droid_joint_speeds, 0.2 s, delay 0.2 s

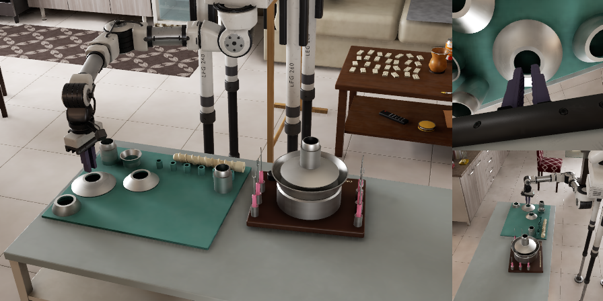R joints 78 92 -93 92 -88 87 -65, 707 -292 73, -1 1 -100, 98 -19 -1, 12. Torso joints 668. Base. Camera 1972 572 1024, -80 -29 -53, -32 95 -4

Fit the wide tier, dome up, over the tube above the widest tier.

[0.00, 0.00, 0.00, 0.00, 0.00, 0.00, 0.00, 0.89, 0.000, 0.000, 0.000, 0.00]
